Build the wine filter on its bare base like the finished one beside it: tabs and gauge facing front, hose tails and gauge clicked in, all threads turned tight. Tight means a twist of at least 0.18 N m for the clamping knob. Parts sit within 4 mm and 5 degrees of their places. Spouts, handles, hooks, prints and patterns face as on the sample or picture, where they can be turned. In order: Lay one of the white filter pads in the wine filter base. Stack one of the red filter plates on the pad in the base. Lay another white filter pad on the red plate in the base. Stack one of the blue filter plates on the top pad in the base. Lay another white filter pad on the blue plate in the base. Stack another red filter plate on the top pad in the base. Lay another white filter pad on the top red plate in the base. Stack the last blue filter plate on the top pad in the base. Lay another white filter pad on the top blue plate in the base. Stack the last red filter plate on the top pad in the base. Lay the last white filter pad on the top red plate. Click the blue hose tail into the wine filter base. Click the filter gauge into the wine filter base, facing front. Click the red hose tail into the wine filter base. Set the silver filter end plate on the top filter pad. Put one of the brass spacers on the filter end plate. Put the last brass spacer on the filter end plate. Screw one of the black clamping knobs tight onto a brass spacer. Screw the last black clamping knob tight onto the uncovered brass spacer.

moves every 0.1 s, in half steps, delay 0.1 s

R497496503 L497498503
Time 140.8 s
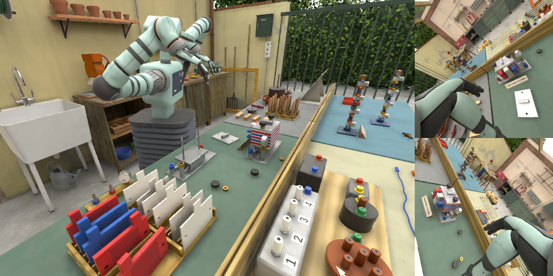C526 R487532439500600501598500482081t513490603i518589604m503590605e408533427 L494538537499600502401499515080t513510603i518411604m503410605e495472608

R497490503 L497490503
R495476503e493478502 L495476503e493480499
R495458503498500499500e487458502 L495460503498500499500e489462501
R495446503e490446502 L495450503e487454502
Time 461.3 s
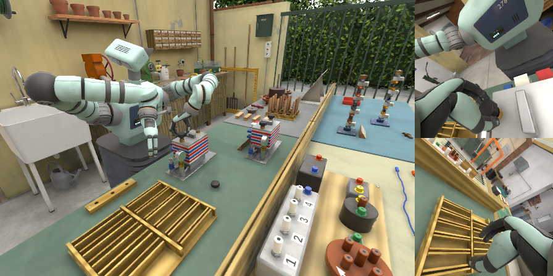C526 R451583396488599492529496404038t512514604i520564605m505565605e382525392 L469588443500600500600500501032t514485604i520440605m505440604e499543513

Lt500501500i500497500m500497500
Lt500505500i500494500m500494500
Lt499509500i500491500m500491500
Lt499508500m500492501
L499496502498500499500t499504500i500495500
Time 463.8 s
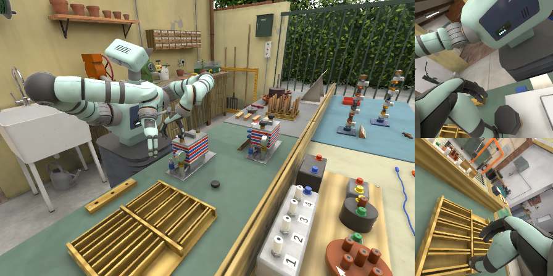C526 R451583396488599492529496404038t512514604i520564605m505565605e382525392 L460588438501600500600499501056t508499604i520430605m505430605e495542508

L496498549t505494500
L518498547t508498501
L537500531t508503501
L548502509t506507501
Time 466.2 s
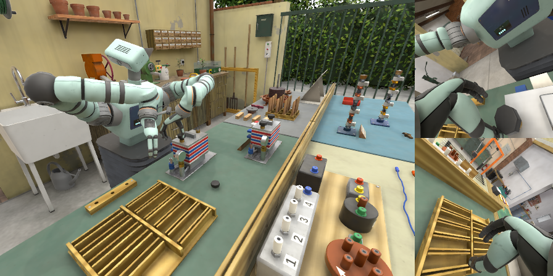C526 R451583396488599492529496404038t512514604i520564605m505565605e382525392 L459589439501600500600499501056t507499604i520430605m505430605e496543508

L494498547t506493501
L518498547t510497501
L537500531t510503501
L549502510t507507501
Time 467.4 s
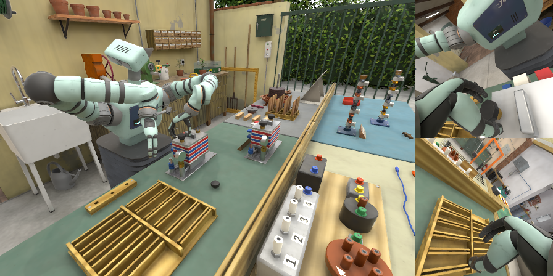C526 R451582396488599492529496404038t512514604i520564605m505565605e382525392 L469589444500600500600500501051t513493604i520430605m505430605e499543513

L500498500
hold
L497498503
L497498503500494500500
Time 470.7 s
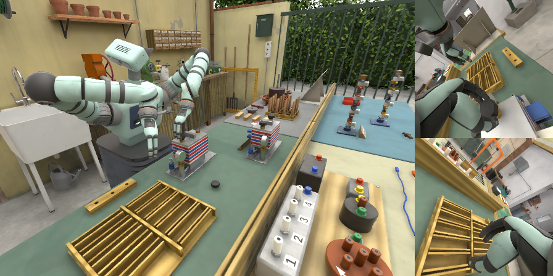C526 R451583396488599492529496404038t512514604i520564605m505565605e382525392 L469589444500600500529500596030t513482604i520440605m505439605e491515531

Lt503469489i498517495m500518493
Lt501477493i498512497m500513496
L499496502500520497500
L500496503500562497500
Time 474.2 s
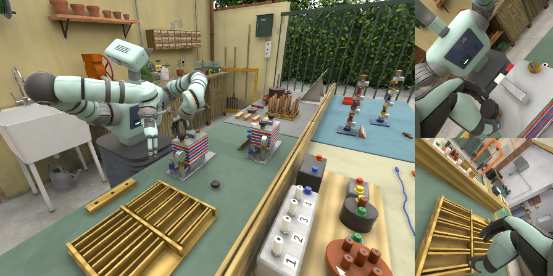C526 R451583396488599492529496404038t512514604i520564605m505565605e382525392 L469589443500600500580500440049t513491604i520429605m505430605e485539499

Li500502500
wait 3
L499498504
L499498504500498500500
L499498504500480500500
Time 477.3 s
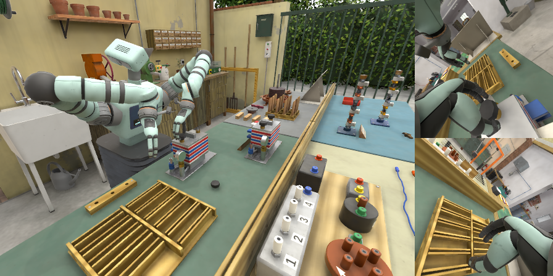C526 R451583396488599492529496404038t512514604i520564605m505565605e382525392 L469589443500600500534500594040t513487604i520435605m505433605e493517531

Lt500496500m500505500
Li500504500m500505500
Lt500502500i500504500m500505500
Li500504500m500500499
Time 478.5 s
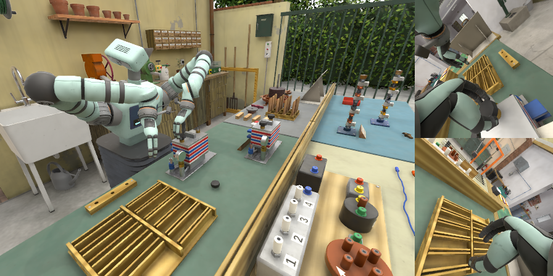C526 R451582396488599492529496404038t512514604i520564605m505565605e382525392 L468589443501600500546499589029t513483604i520442605m504440605e497522531

L502496504500602500500
L500496503499604502500
L499496502500568503500
L499496502500524503500
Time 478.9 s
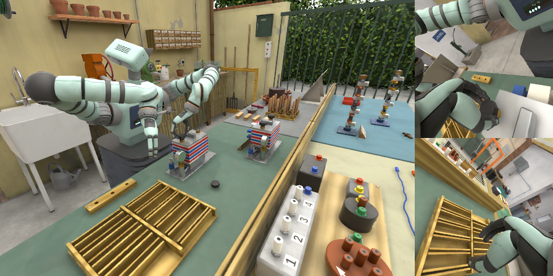C526 R451583396488599492529496404038t512514604i520564605m505565605e382525392 L469589444500600500591500541028t515482604i520441605m504440605e502537522

Lt500467487
hold
hold
hold
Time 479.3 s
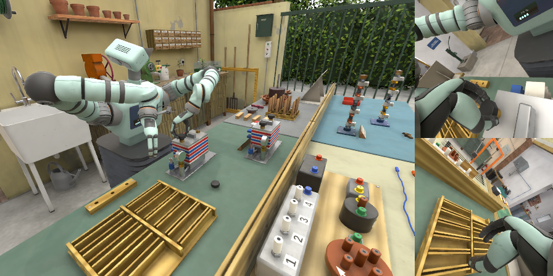C526 R451582396488599492529496404038t512514604i520564605m505565605e382525392 L469589444500600500592500539028t514482604i520441605m504440605e502537522

L499496502500546497500
L499496502500592497500
L498498499500606500500
L497496500502600501500
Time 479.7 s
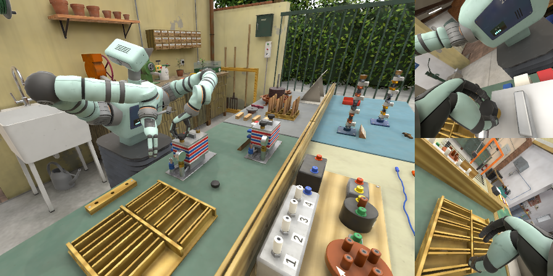C526 R451583396488599492529496404038t512514604i520564605m505565605e382525392 L469589444500600500599500486028t513482604i520441605m504440605e495540510

L496494502500562500500
L494496500500522500500
Lt499467487
hold
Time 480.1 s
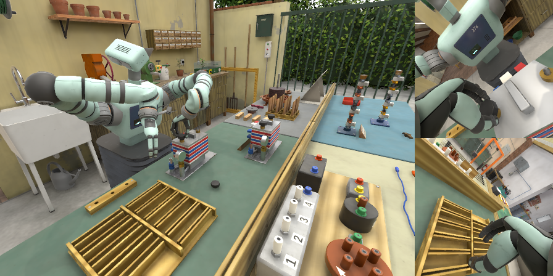C526 R451583396488599492529496404038t512514604i520564605m505565605e382525392 L469590444499600500592501460028t514482604i520441605m504440605e490540504

L496494502500506497500
L496496502500532497500
L494496500500556500500
L494496500500542500500
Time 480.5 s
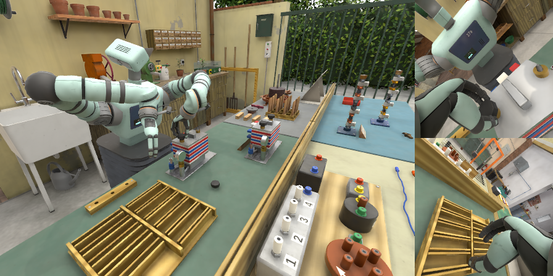C526 R451582396488599492529496404038t512514604i520564605m505565605e382525392 L469590444500600500580500440028t513482604i520442605m504440605e485539499

hold
hold
hold
Lt499475492i498512497m500512496
L494494500t499491498i499504499m500504499
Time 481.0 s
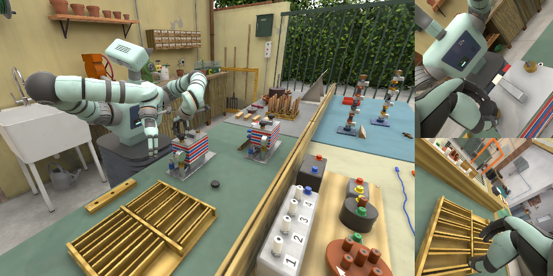C526 R451583396488599492529496404038t512514604i520564605m505565605e382525392 L469590444500600500576500435029t513482604i520441605m504440605e484538498

Lt500501500i500499500m500499500
Lt500501500i500499500m500499500
Lt499501500i500499500m500499500
Lt499501500i500498500m500498500
Lt499505500i500495500m500495500
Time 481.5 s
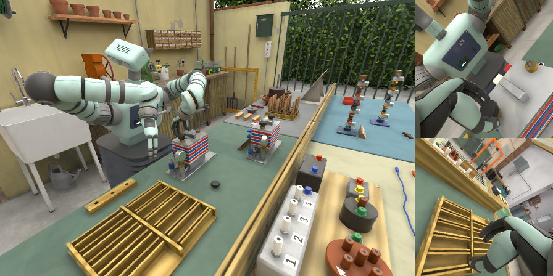C526 R451583396488599492529496404038t512514604i520564605m505565605e382525392 L469589443500600500576500435034t514485605i521439605m504438606e483538498

Lt499510499i499488500m500490500
Lt499508500m501493500
Lt499504500i499495500
hold
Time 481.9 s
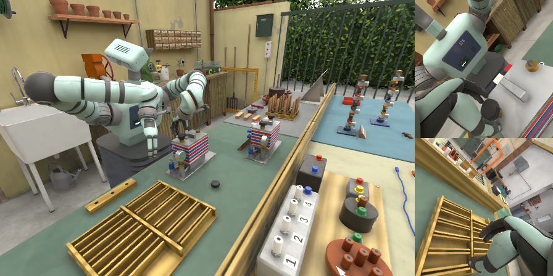C526 R451583396488599492529496404038t512514604i520564605m505565605e382525392 L469589443500600500576500435051t513493604i520428605m505430606e483538498

Lt500499500
hold
L499498504500498500500
L499498504500490500500t500499500
L499498504500460500500
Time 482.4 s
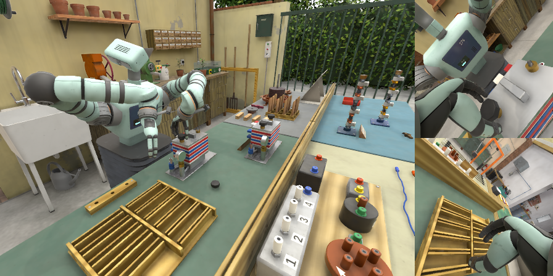C526 R451583396488599492529496404038t512514604i520564605m505565605e382525392 L469589443500600500577500437051t512493604i520429605m505430606e484538498

L498498506500428500500
L500498506500410500500e560504566
L500496506500404500500
L497496503499404502500
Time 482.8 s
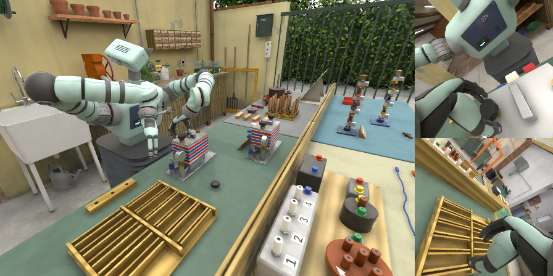C526 R451583396488599492529496404038t512514604i520564605m505565605e382525392 L469589443501600501600499496050t512492604i520429605m505430606e496539511

L497496503497404500500
L497496503497404500500
L497496503499406502500
L499496504499406502500
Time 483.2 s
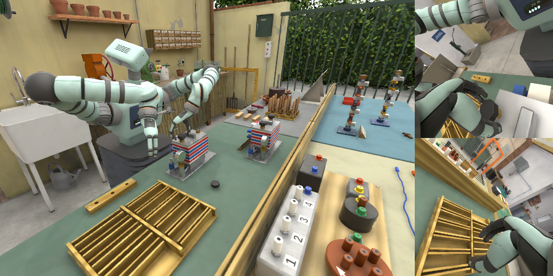C526 R451583396488599492529496404038t512514604i520564605m505565605e382525392 L469589443501600501577499563050t512492604i520429605m505430606e502533527

L497496503499406502500
L494496500499414502500e430396509
L490498502500426503500
L497494503500440500500
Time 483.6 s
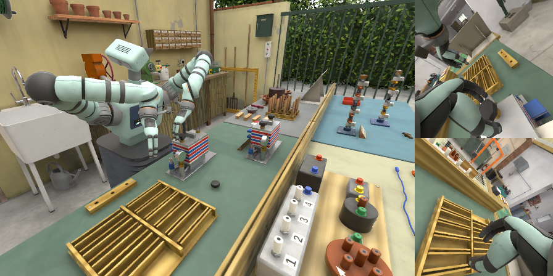C526 R451583396488599492529496404038t512514604i520564605m505565605e382525392 L468590444499600501524499597050t512492604i520429605m505430606e485510529

L506492500497468497500
hold
L505498504500498500500
hold
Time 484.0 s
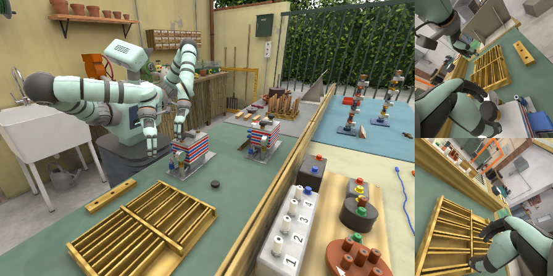C526 R451583396488599492529496404038t512514604i520564605m505565605e382525392 L468589443500600500509500600050t512492604i520429605m505430606e475503527

hold
Lt500495500i500505500m500505500
hold
Lt500495500i500505500m500505500
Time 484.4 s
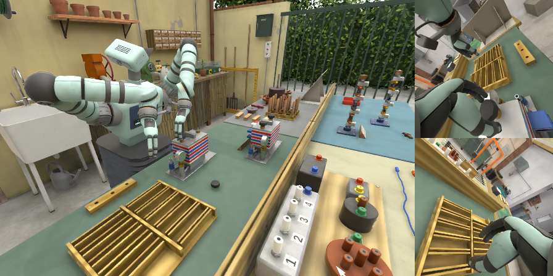C526 R451582396488599492529496404038t512514604i520564605m505565605e382525392 L469589444500600500509500600044t513489604i520432605m505433606e474503526

Lt500496500i500505500m500506500
Lt500496500i500505500m500506500
Lt500496500i500505500m500506500
Lt500496500i500505500m500501500
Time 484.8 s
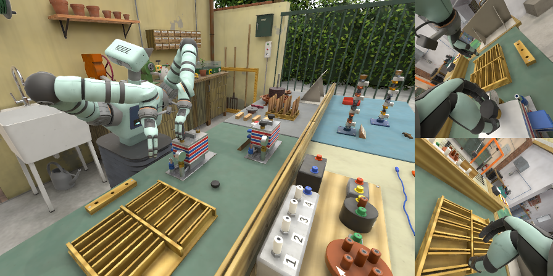C526 R451583396488599492529496404038t512514604i520564605m505565605e382525392 L469589443500600500509500600035t513485604i520437605m505438606e474503526

Lt500496500i500505500m500500499
Lt501490498i500505499m500507498
Lt502477494i499511497m500514495
Lt503473491i498513496m500516494
Lt502477493i498511497m500514495
Lt502476493i498512497m499515495
hold
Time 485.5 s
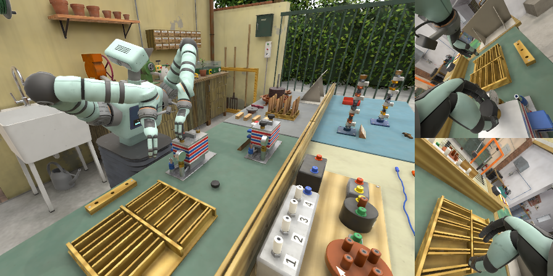C526 R451583396488599492529496404038t512514604i520564605m505565605e382525392 L469589443500600500509500600029t513482604i520440605m505439605e474503526

L499496502500522500500e537522505
L497498503501564498500
L500498503500594500500
L503496503499606502500t502472491i499512497m501515495
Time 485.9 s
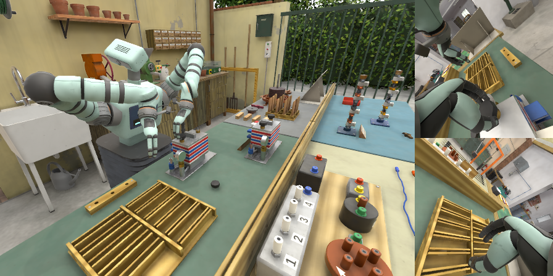C526 R451583396488599492529496404038t512514604i520564605m505565605e382525392 L468590444501600501540499592029t513482604i519441605m504440605e484509528

L500496503499586502500t501469489i499514496m500516494
L499496502499544502500t500466487i499516495m500518493
Li498516495
hold
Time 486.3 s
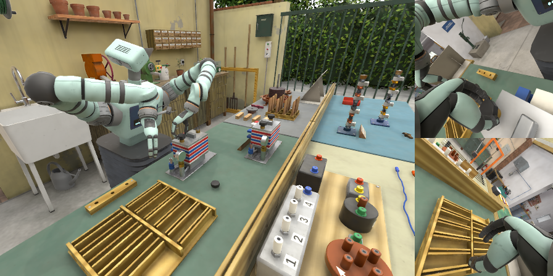C526 R451582396488599492529496404038t512514604i520564605m505565605e382525392 L469590444500600500579500561028t514482605i520442605m505441605e498527526

hold
L499496502500546500500t499473491i498511497m500514495
L500496503500592497500t499474491i499511497m500513495
L500496500500606500500t500471489i499513496m500515494
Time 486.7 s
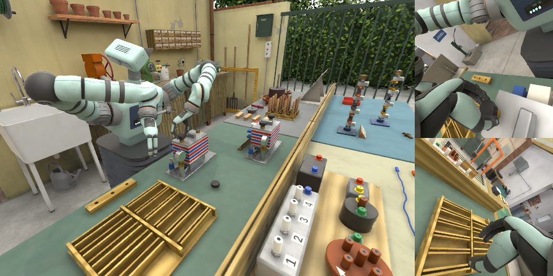C526 R451582396488599492529496404038t512514604i520564605m505565605e382525392 L469590444501600500595499531029t514482605i520441605m505440605e498532520

L498496499500600500500t501468487i498515495m500517493
L497496500500562500500t501467487m499518493
Lm499518493
L496494502t500467487
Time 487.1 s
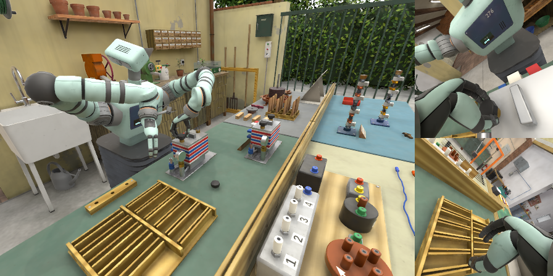C526 R451583396488599492529496404038t512514604i520564605m505565605e382525392 L469590444499600500599501484028t514482604i520441605m505440605e493536509

hold
L496494499501506498500
L497496500501534498500
L497496500498562499500
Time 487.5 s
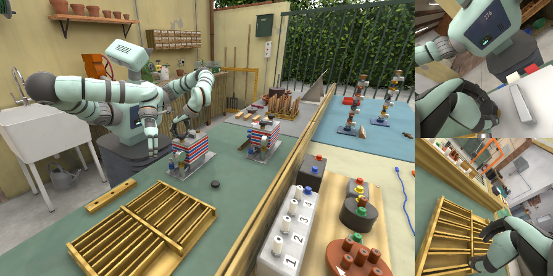C526 R451582396488599492529496404038t512514604i520564605m505565605e382525392 L469590444500600500596500473028t514482604i520441605m505440605e491537506

L496494499498576499500
L494494500501572498500
L494494500501546498500t499467487
hold
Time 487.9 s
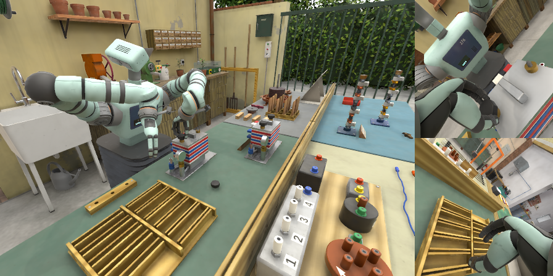C526 R451583396488599492529496404038t512514604i520564605m505565605e382525392 L469590444499600500574501432028t515482604i520441605m505440605e482537497

hold
hold
Lt499482495i499508498m500509497
Lt501500500i500501500m500501500
Lt500501500i500499500m500499500
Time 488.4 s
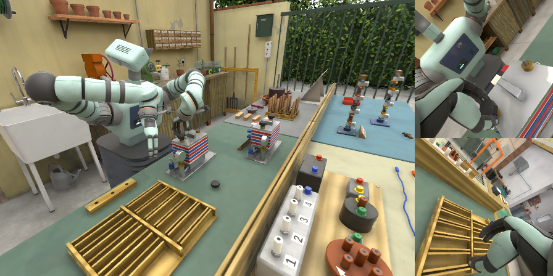C526 R451583396488599492529496404038t512514604i520564605m505565605e382525392 L469590444500600500573501432029t514482604i520441605m505440605e481537497

Lt500501500i500499500m500499500
Lt499501500i500498500m500498500
L497496503500490500500t499502500i499498500m500497500
L496496505498458499500t498508499i499491500m500492499
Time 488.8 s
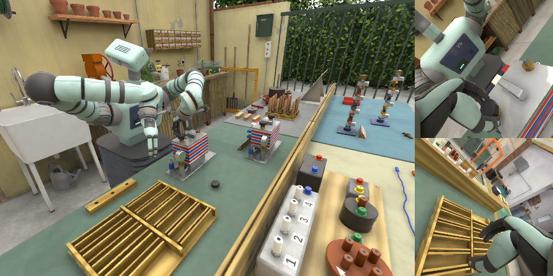C526 R451583396488599492529496404038t512514604i520564605m505565605e382525392 L469589443500600500575500434035t515485605i520438605m505437606e482537497

L498498506498426499500t498510499i499488500m500492499
L500498506500410500500t498506500i500492500e559498560
L500498506500406500500t499502500i500498500
L499496504499404502500
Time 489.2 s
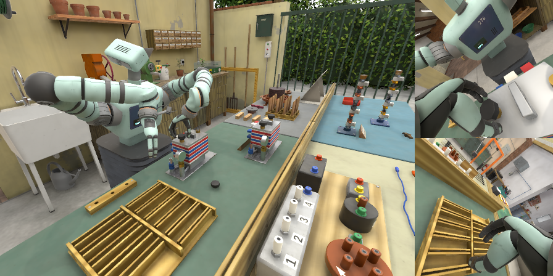C526 R451583396488599492529496404038t512514604i520564605m505565605e382525392 L469590443501600500600499490052t513493604i520428605m505430605e494536510

L497496503499404502500t500499500
L497496503499404502500
L497496503499404502500
L497496503499404502500
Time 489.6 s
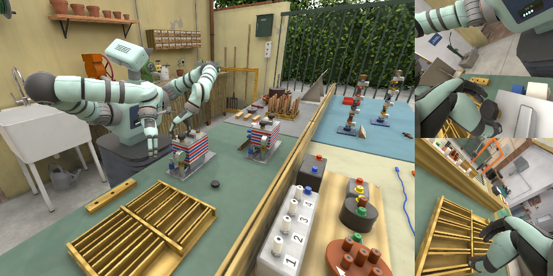C526 R451583396488599492529496404038t512514604i520564605m505565605e382525392 L469589443501600501580499559050t513492604i520429605m505429605e499529525

L497496503497406500500e454416529
L496496502500406500500
L496496502500412500500e382392482
L499496502497446500500
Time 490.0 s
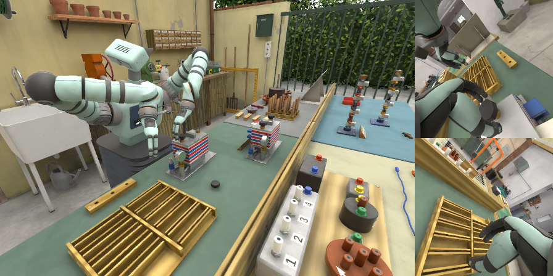C526 R451582396488599492529496404038t512514604i520564605m505565605e382525392 L468590444500600501531499595050t513492604i520429605m505429605e489513529

L502494501498480499500
hold
hold
L500498503
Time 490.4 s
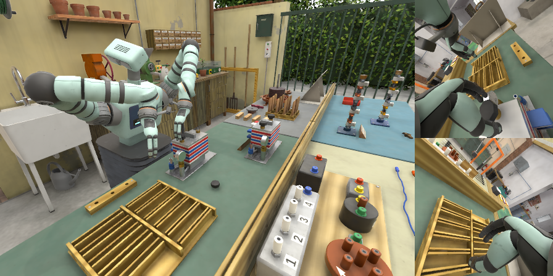C526 R451583396488599492529496404038t512514604i520564605m505565605e382525392 L469589444500600500514500599050t513492604i520429605m505429605e477504527

hold
Lt500494500i500505500m500505500
hold
Li500505500
